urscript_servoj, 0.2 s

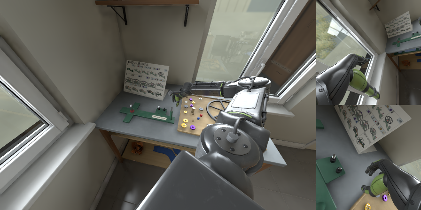R joints 84 94 -109 91 57 -37 53, 391 -622 73, 0 -1 -100, 82 -57 1, 38, tips 15 20 125, 24 74 126, 6 73 126, -10 40 66, -21 40 59. L joints 116 84 -32 130 -54 102 -142, 205 270 500, 24 -11 -97, -86 43 -26, 96, tips 15 12 123, 21 -106 124, 4 -106 125, -13 -107 122, -28 -104 102. Torso joints 400. Base. Head -48 42. Camera 76 -63 616, 50 -55 -67, -74 -67 0
servoj([1.4661, 1.6473, -1.9041, 1.5926, 0.9947, -0.6422, 0.9270]) # right
rq_move(153) # right
set_thumb([0.015, 0.020, 0.125]) # right
set_index([0.024, 0.074, 0.126]) # right
set_middle([0.006, 0.073, 0.126]) # right
set_ring([-0.010, 0.040, 0.066]) # right
set_little([-0.021, 0.040, 0.059]) # right
servoj([2.0306, 1.4722, -0.5506, 2.2662, -0.9401, 1.7838, -2.4859]) # left
rq_move(0) # left
set_thumb([0.015, 0.012, 0.123]) # left
set_index([0.021, -0.106, 0.124]) # left
set_middle([0.004, -0.106, 0.125]) # left
set_ring([-0.013, -0.107, 0.122]) # left
set_little([-0.028, -0.104, 0.102]) # left
set_torso([0.400])
set_base([0.000, 0.000, 0.0000])
set_head([-0.8364, 0.7338])

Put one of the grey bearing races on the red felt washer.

servoj([1.5084, 1.6895, -1.9411, 1.5161, 1.0277, -0.6559, 0.9249]) # right
set_ring([-0.010, 0.040, 0.065]) # right
servoj([2.0351, 1.4619, -0.5496, 2.2596, -0.9422, 1.7923, -2.4807]) # left
set_torso([0.398])
